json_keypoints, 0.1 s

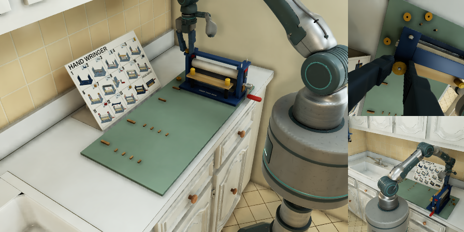R 530 -437 197, -5 1 -100, -95 30 5, 24. Base. Camera 290 936 852, 18 -78 -60, -98 -22 -2
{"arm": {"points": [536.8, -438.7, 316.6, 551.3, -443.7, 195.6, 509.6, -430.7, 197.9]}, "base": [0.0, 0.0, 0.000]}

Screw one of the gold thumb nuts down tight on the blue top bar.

{"arm": {"points": [537.7, -436.5, 316.4, 545.4, -444.4, 195.7, 521.4, -420.4, 197.4]}, "base": [0.2, 0.1, 0.000]}
